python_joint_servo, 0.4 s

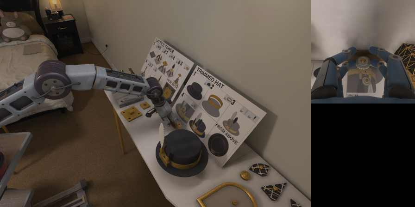R joints -16 61 55 4 43 -101, 1108 240 41, 34 14 -93, -42 91 -1, 29, tips 18 -23 146, 18 22 146, -18 27 147, -18 -28 147. Torso joints 334. Base. Camera 989 -468 764, 5 76 -65, 100 -8 -1
arm.servo_j([-0.278, 1.067, 0.958, 0.063, 0.747, -1.766])
arm.gripper.move(0.029)
arm.move_thumb(0.018, -0.023, 0.146)
arm.move_index(0.018, 0.022, 0.146)
arm.move_middle(-0.018, 0.027, 0.147)
arm.move_ring(-0.018, -0.028, 0.147)
torso.move(0.334)
base.move(0.000, 0.000, 0.000)

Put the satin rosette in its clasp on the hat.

arm.servo_j([-0.278, 1.053, 0.949, 0.060, 0.770, -1.764])
arm.gripper.move(0.035)
arm.move_thumb(0.018, -0.026, 0.147)
arm.move_index(0.018, 0.026, 0.147)
arm.move_middle(-0.018, 0.024, 0.147)
arm.move_ring(-0.018, -0.024, 0.147)
